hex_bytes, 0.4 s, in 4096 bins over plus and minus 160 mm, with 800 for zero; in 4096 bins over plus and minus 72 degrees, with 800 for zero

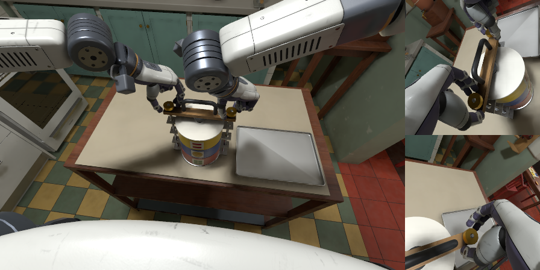R 79 360 323, 0 100 0, 80 0 61, 35, tips 14 21 125, 24 71 126, 7 71 125, -10 41 60, -22 40 54. L -95 359 345, 0 100 0, -86 0 -51, 36, tips 14 -21 125, 23 -72 125, 6 -72 125, -9 -40 64, -22 -40 56. Base. Head 7 56. Camera 603, 0 83 56, 100 0 0

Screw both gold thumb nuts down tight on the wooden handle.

7FE8028087FF7FF3B0A328008008008007EE7F38008008008027F48338077E781D8068058087F77F9560A4480080080080080080080080080080080680C80C80E815800800800800800
